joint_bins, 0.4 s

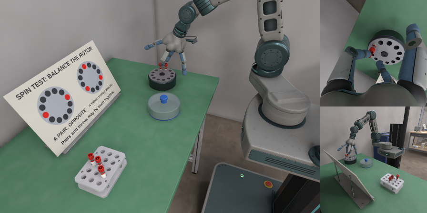R joints 60 -59 10 117 1 28 -89, 582 -158 109, 42 -2 -91, 5 100 0, 27, tips 0 -23 157, 110 0 149, 0 23 157, -111 0 149. Torso joints 588. Camera 218 687 610, 33 -68 -65, -91 -40 -4

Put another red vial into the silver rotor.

99 104 107 142 150 135 158 44 128 128 128 135 128 122 128 128 128 120 128 122 128
